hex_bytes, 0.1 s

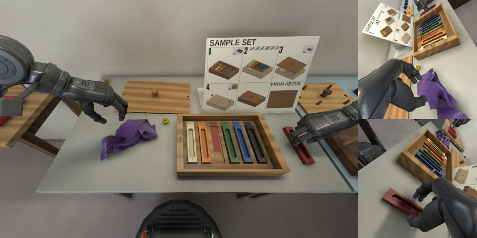R 451 432 224, 0 100 -1, -100 0 -2, 41, tips 15 19 125, 23 75 125, 7 75 126, -10 40 66, -22 39 59. L -203 316 241, 0 100 0, -94 0 -34, 35, tips 15 -22 125, 24 -72 125, 6 -72 125, -10 -41 66, -21 -39 59. Base. Head 0 43. Camera 468, 0 80 60, 100 0 0

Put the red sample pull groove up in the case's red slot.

7FE800811800800800916800800800800800800800800800800800800800800800800800800800800800A2C800800800800800800800800800800800800800800800800800800800800
